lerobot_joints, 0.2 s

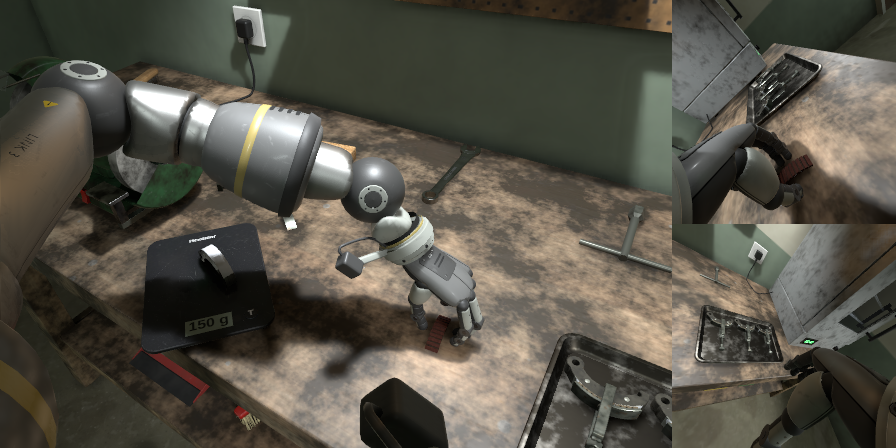R joints 135 18 -89 125 -106 96 -74, 519 47 215, 0 0 -100, 100 0 0, 81, tips 13 -10 103, 18 89 104, 3 90 105, -11 90 102, -24 88 86. L joints -44 94 49 105 106 -36 -32, 576 388 12, 0 0 -100, -78 62 0, 30, tips 13 -18 104, 20 -61 105, 6 -61 105, -8 -34 55, -18 -33 50. Torso joints 163. Camera 400 34 497, 12 77 -63, 98 -19 -5
{"right_j1.pos": 135.4, "right_j2.pos": 17.7, "right_j3.pos": -89.2, "right_j4.pos": 124.8, "right_j5.pos": -105.6, "right_j6.pos": 95.5, "right_j7.pos": -73.8, "right_grip.pos": 100, "right_thumb_x.pos": 12.5, "right_thumb_y.pos": -10.3, "right_thumb_z.pos": 103.3, "right_index_x.pos": 17.8, "right_index_y.pos": 89.0, "right_index_z.pos": 104.3, "right_middle_x.pos": 3.3, "right_middle_y.pos": 89.6, "right_middle_z.pos": 105.3, "right_ring_x.pos": -10.6, "right_ring_y.pos": 89.9, "right_ring_z.pos": 102.2, "right_little_x.pos": -23.7, "right_little_y.pos": 87.8, "right_little_z.pos": 85.8, "left_j1.pos": -44.0, "left_j2.pos": 94.2, "left_j3.pos": 49.1, "left_j4.pos": 104.8, "left_j5.pos": 106.1, "left_j6.pos": -36.5, "left_j7.pos": -31.9, "left_grip.pos": 38, "left_thumb_x.pos": 12.7, "left_thumb_y.pos": -17.9, "left_thumb_z.pos": 104.4, "left_index_x.pos": 19.7, "left_index_y.pos": -61.0, "left_index_z.pos": 105.0, "left_middle_x.pos": 5.6, "left_middle_y.pos": -60.7, "left_middle_z.pos": 105.0, "left_ring_x.pos": -8.1, "left_ring_y.pos": -34.0, "left_ring_z.pos": 55.3, "left_little_x.pos": -17.8, "left_little_y.pos": -32.6, "left_little_z.pos": 49.9, "t1.pos": 163.1}

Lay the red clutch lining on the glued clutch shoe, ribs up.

{"right_j1.pos": 135.5, "right_j2.pos": 17.7, "right_j3.pos": -89.1, "right_j4.pos": 124.8, "right_j5.pos": -105.5, "right_j6.pos": 95.6, "right_j7.pos": -73.7, "right_grip.pos": 100, "right_thumb_x.pos": 12.5, "right_thumb_y.pos": -10.3, "right_thumb_z.pos": 103.3, "right_index_x.pos": 17.8, "right_index_y.pos": 89.0, "right_index_z.pos": 104.3, "right_middle_x.pos": 3.3, "right_middle_y.pos": 89.6, "right_middle_z.pos": 105.3, "right_ring_x.pos": -10.6, "right_ring_y.pos": 89.9, "right_ring_z.pos": 102.2, "right_little_x.pos": -23.7, "right_little_y.pos": 87.8, "right_little_z.pos": 85.8, "left_j1.pos": -43.4, "left_j2.pos": 93.8, "left_j3.pos": 49.3, "left_j4.pos": 105.2, "left_j5.pos": 105.8, "left_j6.pos": -37.1, "left_j7.pos": -31.6, "left_grip.pos": 28, "left_thumb_x.pos": 12.7, "left_thumb_y.pos": -22.9, "left_thumb_z.pos": 104.4, "left_index_x.pos": 19.8, "left_index_y.pos": -57.0, "left_index_z.pos": 105.0, "left_middle_x.pos": 5.6, "left_middle_y.pos": -56.7, "left_middle_z.pos": 105.0, "left_ring_x.pos": -8.2, "left_ring_y.pos": -34.0, "left_ring_z.pos": 55.2, "left_little_x.pos": -17.4, "left_little_y.pos": -32.7, "left_little_z.pos": 49.3, "t1.pos": 162.9}
